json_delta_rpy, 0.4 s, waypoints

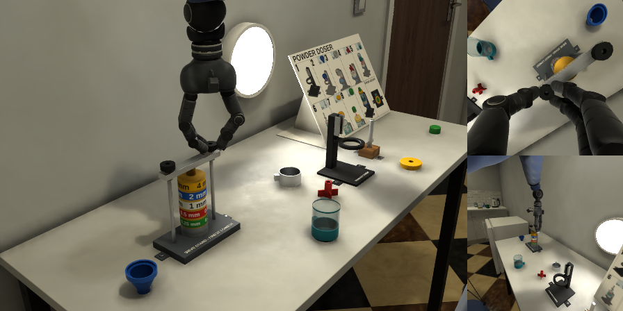R 758 -34 206, 0 0 -100, 57 82 0, 17, tips 0 -20 176, 15 19 178, -15 19 177. Base. Camera -2 564 604, 69 -60 -41, -66 -75 -2

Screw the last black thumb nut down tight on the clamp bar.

{"arm": {"position": {"x": -0.7, "y": 2.5, "z": 1.9}, "rotation": {"roll": -0.1, "pitch": -0.2, "yaw": -44.1}, "grip": 0.02, "thumb": {"thumb_x": 0.0, "thumb_y": 2.0, "thumb_z": 0.0}, "index": {"index_x": 0.0, "index_y": -1.0, "index_z": 0.0}, "middle": {"middle_x": 0.0, "middle_y": -0.9, "middle_z": 0.0}}, "base": {"forward": 0.1, "left": -0.1, "turn_left": 0.0}}
